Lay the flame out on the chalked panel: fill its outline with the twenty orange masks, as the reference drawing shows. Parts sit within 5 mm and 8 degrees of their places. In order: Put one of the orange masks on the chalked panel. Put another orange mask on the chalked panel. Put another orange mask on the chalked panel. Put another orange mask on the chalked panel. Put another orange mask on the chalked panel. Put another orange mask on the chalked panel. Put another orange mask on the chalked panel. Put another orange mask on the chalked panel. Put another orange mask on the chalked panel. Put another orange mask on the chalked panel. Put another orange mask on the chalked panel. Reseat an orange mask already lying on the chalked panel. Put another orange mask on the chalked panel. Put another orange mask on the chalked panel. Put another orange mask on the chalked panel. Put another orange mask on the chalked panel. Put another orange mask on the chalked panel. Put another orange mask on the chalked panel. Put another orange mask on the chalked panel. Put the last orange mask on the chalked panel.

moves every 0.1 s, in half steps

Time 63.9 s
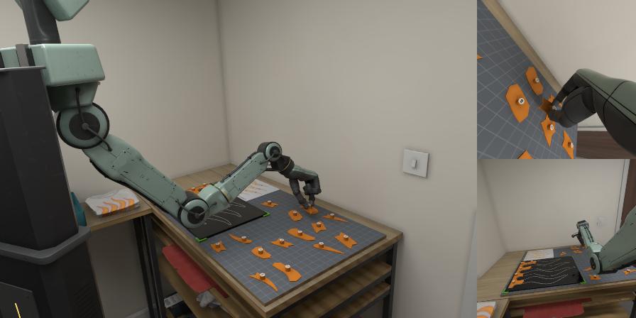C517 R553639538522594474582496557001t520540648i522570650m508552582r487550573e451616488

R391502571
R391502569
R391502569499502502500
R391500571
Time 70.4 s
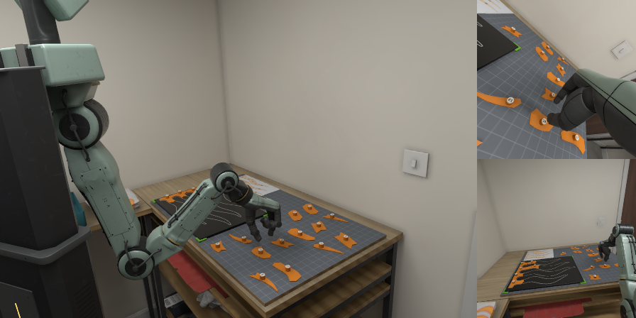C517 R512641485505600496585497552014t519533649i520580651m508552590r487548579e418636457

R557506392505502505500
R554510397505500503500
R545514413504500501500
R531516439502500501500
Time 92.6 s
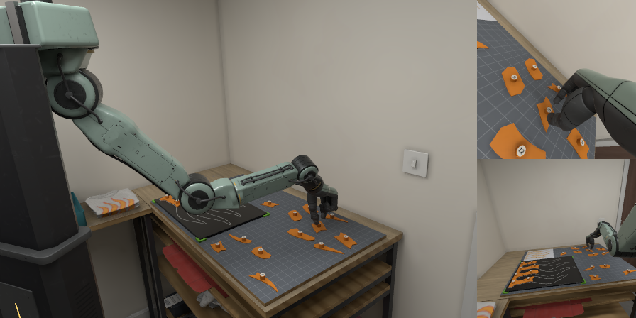C517 R563647520502600502569497572013t520533648i521579650m508552590r487548579e462596471

hold
R497508503t500501500i500498500
R495518503t500502500
R497520503t500505499i500495499m500500497r500500497
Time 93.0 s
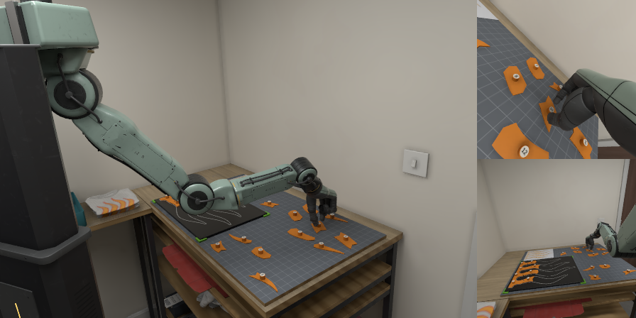C517 R562649521502600502569497572011t520534648i521578650m508552590r487548579e461596471

R498514500t500502500i500497500m499500500r500500501
R500510500t500503500i500495500r500500501
R500506500t500502501m500500502
Ri501495500
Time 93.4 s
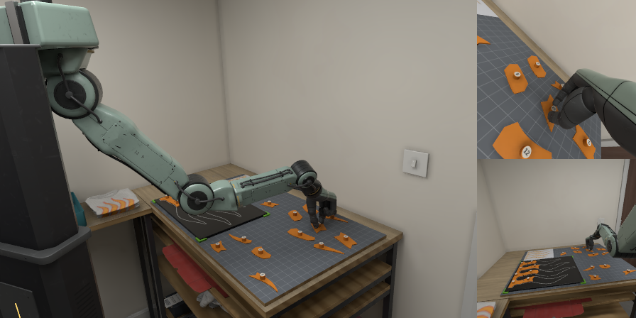C517 R562651521502600502569497572006t520538649i521573650m508552590r487548580e461596471

Rt500503500
Rt499505500i500497500
Rt500503499i500498499m500500499
Rt500504499i500495499m500500497r500500497
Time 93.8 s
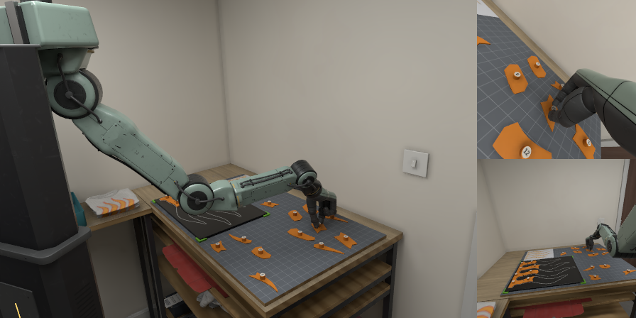C517 R562651521502600502569497572003t519539649i521571650m508552589r487549580e461596471

R500492500i501495498m500499496r500500496
R500480500t501505499i501494499m500500496
R498468500m500500496r500500496
R493460506m500500496
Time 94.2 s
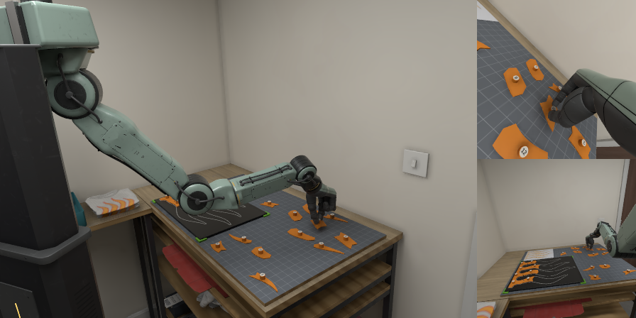C517 R562646521502600502569497572002t519539649i522570650m508552584r487549575e461596471

R476460522
R456466539m500501498r500501498
R435478556
R418488571500498502500
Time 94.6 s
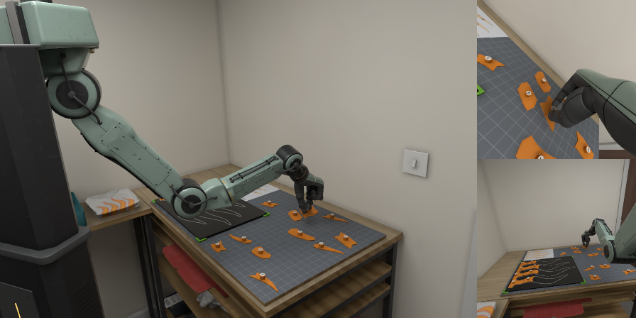C517 R551640531502600502569497572003t519539649i522570650m508553582r487550572e455600474

R412496578500496502500
R410500579
R408502579500498500500
R408500581500496500500
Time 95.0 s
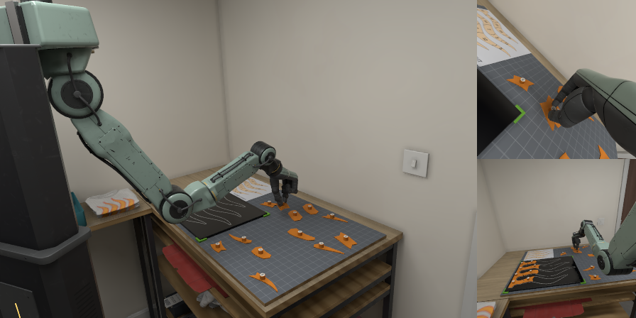C517 R530639549502600502568497573003t519540649i522570650m508553582r487550572e442606479

R408500581
R408500579
R408500579500498502500
R408500581500496502500
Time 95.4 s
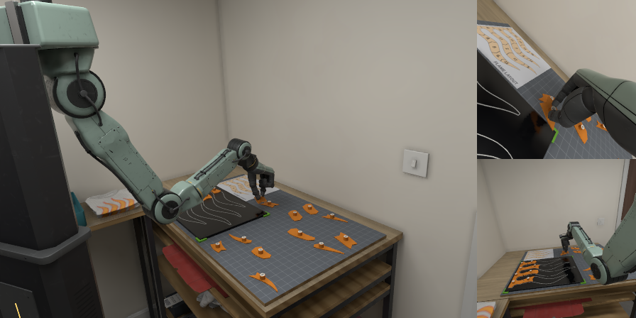C517 R510639567502600502567497575002t519540649i522569650m508553582r487550572e433609484

R408500579
R408500579500498500500
R408498581502498500500
R410500581502496501500
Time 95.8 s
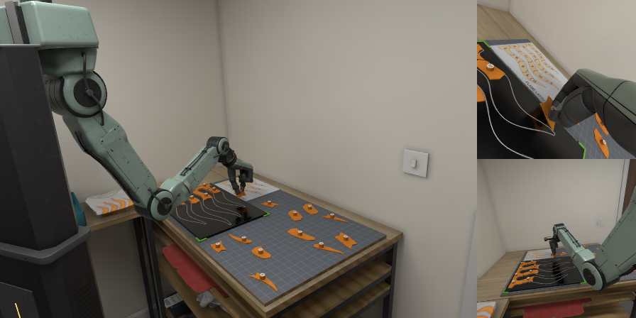C517 R489639585502600502565497576002t519540649i522569650m508553582r487550572e425609490

R410504579
R411510576500498500500
R423516565500498500500
R440522551
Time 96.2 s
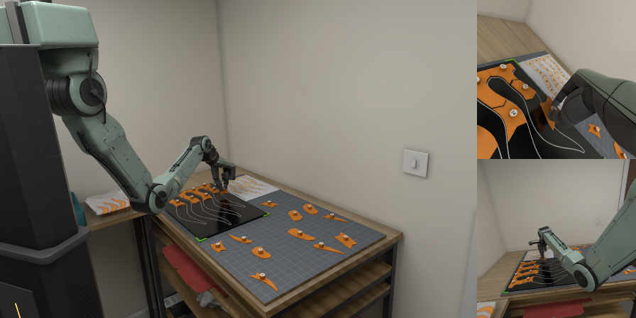C517 R471642600502600502564498577002t520540649i522569650m508553582r487550572e419607497

R462524532
R483524514
R495520505
R500514500
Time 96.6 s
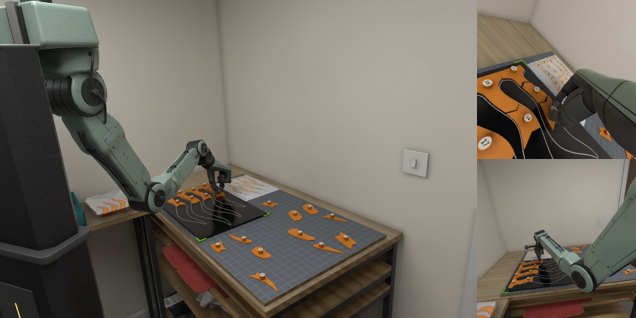C517 R467647604502600502564497577002t520540649i522569650m508553582r487550572e417607499

R500508500
R500506500
R500504500500498500500
Rt502506499m500500499
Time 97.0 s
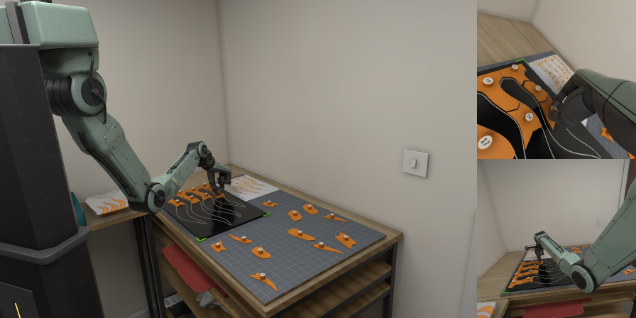C517 R467648604501600502564497577002t520540649i522569650m508553582r487550572e417607498

hold
hold
R498498500500504500500
R499498502500508500500t500504499i500496499
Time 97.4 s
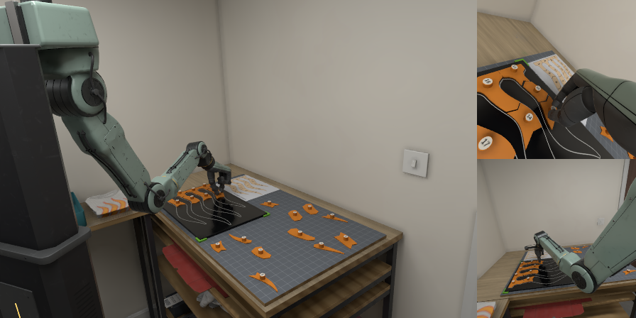C517 R467648604501600502565497576002t520540649i522570650m508553581r487550572e417607498

Rt500501500i500499500
R500500500500502500500t500499500i500501500
hold
Rt500499500i500501500
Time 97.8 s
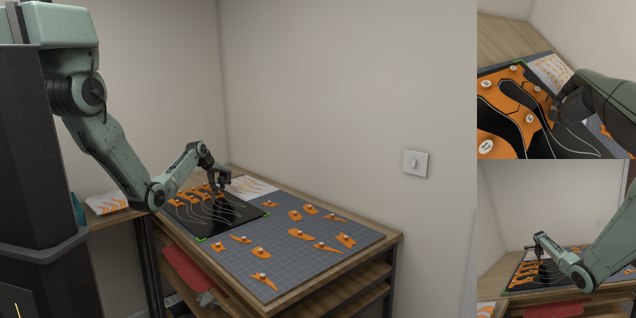C517 R467648604501600502566497575004t520539649i521571651m508553581r487550572e417607499

Rt500499500i500501500
Rt500497500i500503500
Rt500496500i499504500
Ri499504500m500500502r500500501
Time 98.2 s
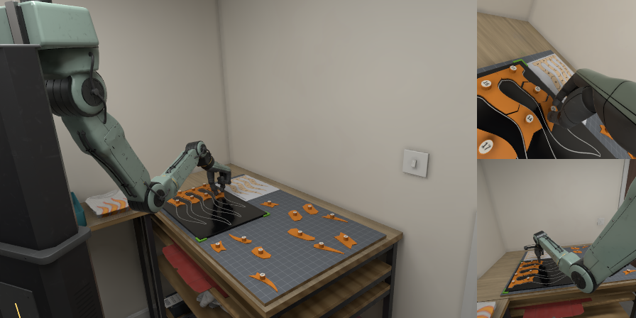C517 R467648604501600502566497575009t520536649i521574651m508553581r487550572e417607499

Rt500500499r500499504
Rm500501504r500499506
Rm500501504r500499505
Rt499500500m500500503r500500503
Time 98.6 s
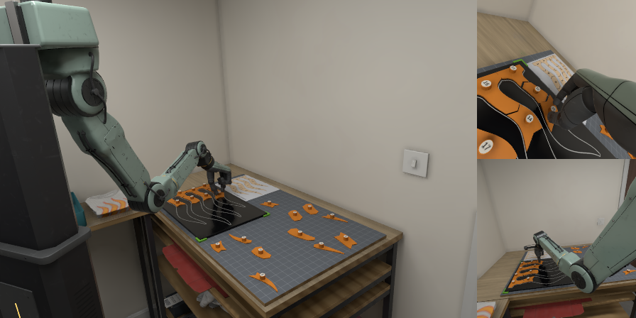C517 R467648604501600502566497575009t520536648i521576651m508554585r487548578e417607499

R500496500m499500503r500500502
R500492500t500499500i500501499
R500490500t500496500i500504499m500500502
R500488500
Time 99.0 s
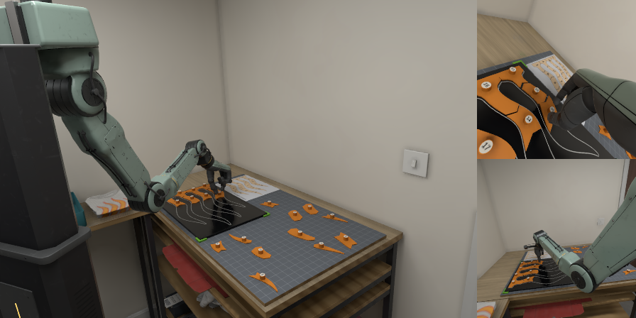C517 R467646604501600502566497575012t520534648i521578650m508554588r487548579e417607499

R502484500m500499501
R507480496m500499501
R528478487m500499501
R550480476500502500500
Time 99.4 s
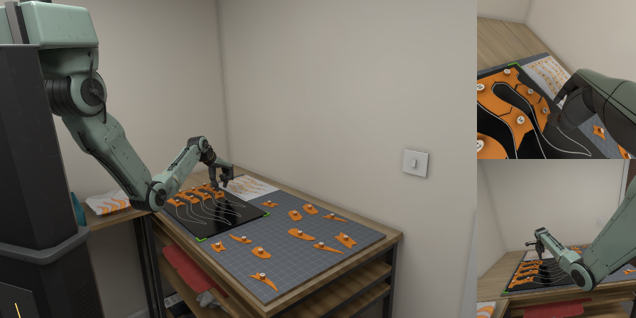C517 R470643603502600502566497575014t519532648i521580650m508553589r487548580e418607499

R574486464500504500500
R590494454500504500500
R599498450500504500500
R603500449500504500500
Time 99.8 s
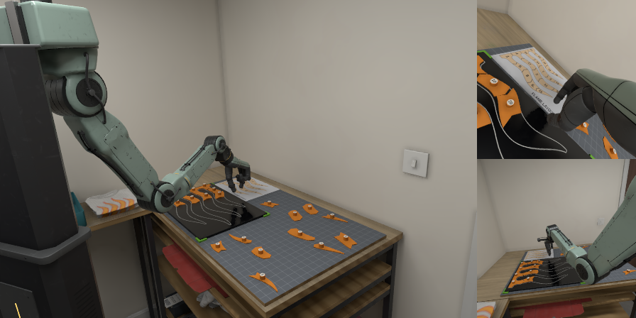C517 R491641592501600502569497573014t519532648i521580650m508553589r487548580e426606496

R605500450500504500500
R603500449500504500500
R603500449500504498500
R603498449500506498500
